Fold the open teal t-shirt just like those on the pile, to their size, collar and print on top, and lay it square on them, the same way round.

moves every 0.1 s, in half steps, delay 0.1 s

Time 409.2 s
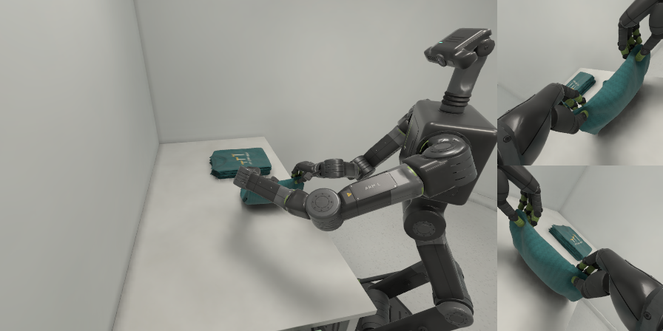C529 R552649497480593532452462579000t522544622i524562626m503558625r487554622l472555610e628643512 L504649487505593538487538408002t522455621i529437626m505439625r487442623l472443609e551609395

R501458510504500502500e497500484 L502456514
R500454513504500502500e495498485 L503452516504502499500
R500450516503500503500e494498487 L502450514
R500446516503500503500e491496487 L502444517506500500500
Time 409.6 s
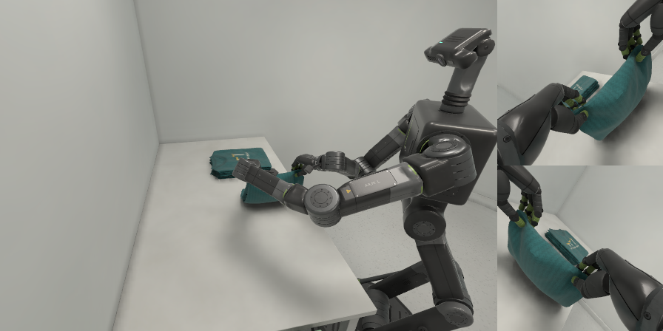C529 R551641499479592534452460578000t522545622i524562626m503558625r487554622l472555610e627643510 L504642490506592539486540409002t522455621i529437626m505439625r487442623l472443609e550606396

R499442517503500503500e487494485 L500440518
R500438518504500502500e484492485 L500436518
R500434521504500502500e481488484 L500432518503500500500
R500432521e478486484 L500432518
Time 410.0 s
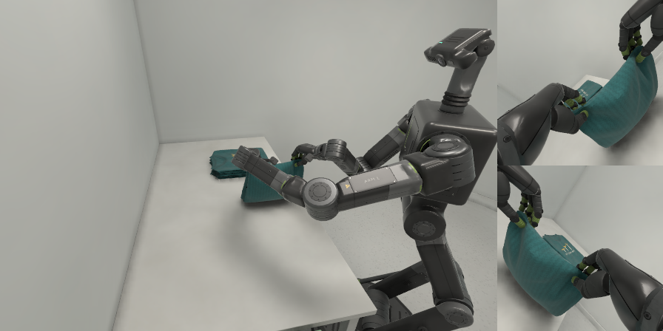C529 R551630503478591536452458577000t522545622i524562626m503558625r487554622l472555610e625641507 L503630493506591541487542410002t522455621i529437626m505439625r487442623l472443609e549602398

R498432523501498502500e477484486 L500432518
R500430521e474482488 L500430518503498500500
R500432521503496503500e472478492 L500430516503496500500
R498432523501496502500e472476495 L502432514500494500500
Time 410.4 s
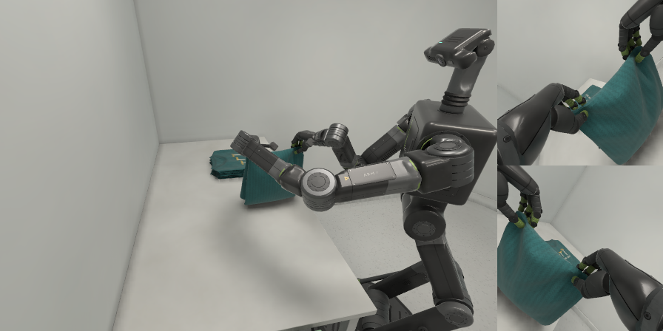C529 R550615507477590536452457576000t522545622i524562626m503558625r487554622l472555610e619637504 L503615497505590543488543411002t522455621i529437626m505439625r488442623l472443609e546595400

R498432525501494502500e470474499 L502432517500494500500
R498434528501494502500e470472505 L501434520501494502500
R497438534501492502500e472472516 L500436521503492500500
R496442541503490503500e475470529 L500440521503490500500
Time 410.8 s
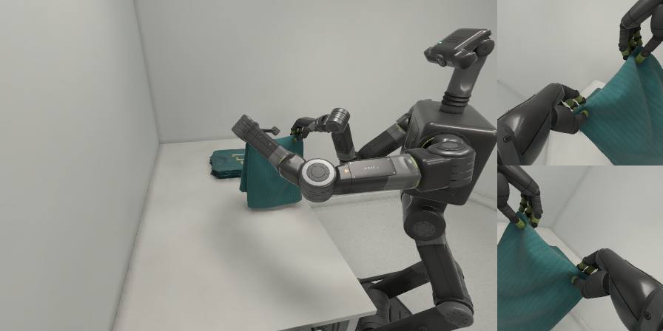C529 R549604512475590536449456574000t522545622i524562626m503558625r487554622l472555610e614633504 L502604500504590543491544410002t522455621i529437626m505439625r488442623l472443609e545590402

R495444546503488503500e478468545 L501444526503488500500
R493450551504486502500e481466564 L502450527503486500500
R493454553503484503500e488464579 L504454529503484500500
R491460558503482503500e498466586 L504458529503482500500
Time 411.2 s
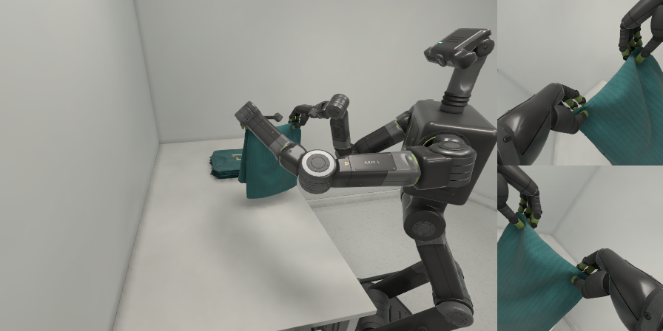C529 R547593521471589535443454568000t523545622i524562626m503557625r487554622l472555610e610627512 L501593505500589545499545411002t522455621i529437626m505439625r488442623l472443609e545584404

R490462559503482503500e504470575 L502462530503480500500
R490468562501480502500e508482559 L502468530504480502500
R488474563501480502500 L503476531504480502500
R486480567501478502500e519494550 L503480531503480500500
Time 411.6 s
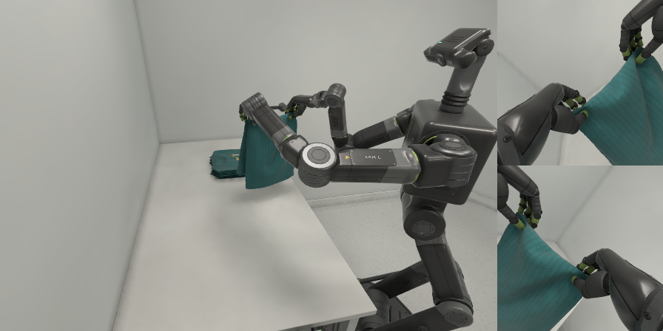C529 R544587533466588532435453560000t523545622i524562626m503557624r487554622l472555610e610621527 L501587511494588547511547412002t522455621i529437626m505439625r487442623l472443609e544580405

R484484567503478503500e529486567 L503484534501478502500
R484486567501478504500e534482576 L504486536501478502500
R484488567500478503500e532484562 L506488537501478502500
R484488567500478503500 L506488534503476500500t499471483
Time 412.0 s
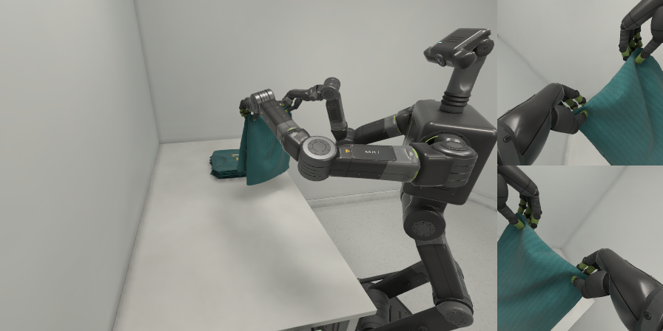C529 R540584546460588527427452549000t523545622i524562626m503557624r487554622l472555610e615619539 L501584518487588546524548415002t521455621i529437626m505439625r487442623l472443609e544576408

R481490567501478502500l501499500 L507488536501476502500
R482494565501478502500 L507494536501478502500
R481494567501478502500 L506494537501478502500r500503499
R482496565500478503500 L507498539503478500500
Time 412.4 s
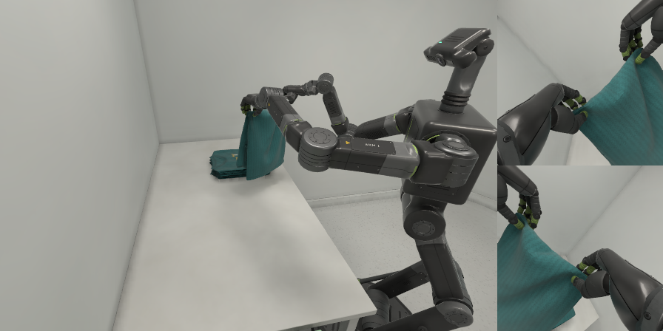C529 R535583559456587521421451537000t524545622i524562626m503557624r487554622l473555610e620617548 L501583526479587544536549421002t521455621i529437626m505439625r487442623l472443609e545571412

R482496565500478503500 L508496540501478502500
R485496563500480503500 L510498539501480502500m500513494
R484496558501482502500 L511496538501480502500
R486496554501484502500r500499500 L509498535500482500500e516488547
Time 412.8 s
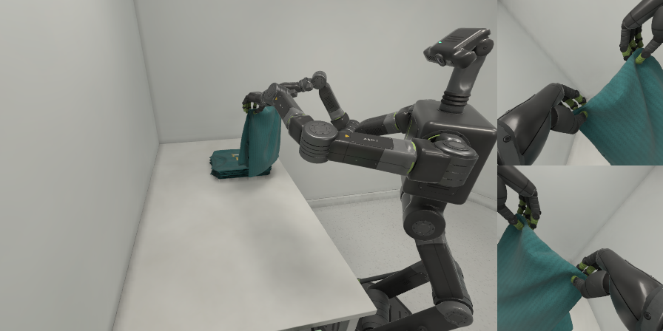C529 R531583574453587514416451524000t524545622i524562626m503556624r487554622l473555610e623612554 L503583535472587541548550428002t520455621i530437626m505438626r487442623l472443609e548569423

R486496549501484502500 L510496533501482502500e518486545
R488496544501486502500 L508496530501484502500
R489498539501486502500 L511498528501486502500
R490494538500488503500 L509494526501488502500
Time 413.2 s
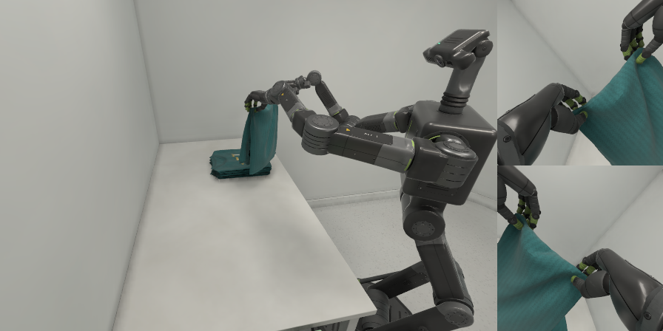C529 R528583583452587509414451516000t524545622i524562626m503556624r487553622l473555610e623609557 L504583541468587538555550433002t520455621i530437626m505438626r487442623l472443609e550567429

R492496533500488503500 L510496523501488502500
R492496528501490502500t497531481 L508498519500490500500
R493496522501492502500 L507498518500492500500e517488533
R494496518501494502500 L506498513500494500500e517482525
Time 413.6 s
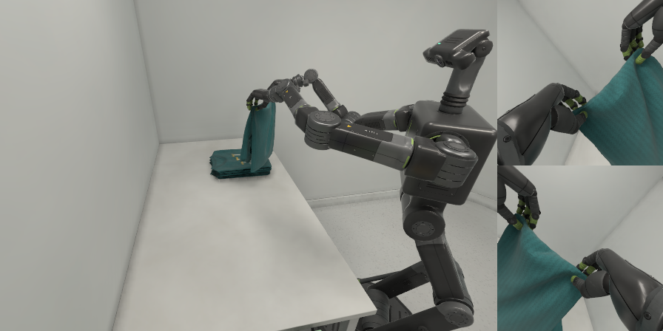C529 R526583590450586505414450509000t524545622i524562626m503556624r487553622l473555610e623604559 L505583547465587536560550437002t520455621i530437626m505438626r487442623l472443609e554567436

R496496514500496500500 L505496509501494502500e514482522
R500498506500498500500 L504500502
L503494500
L502496496
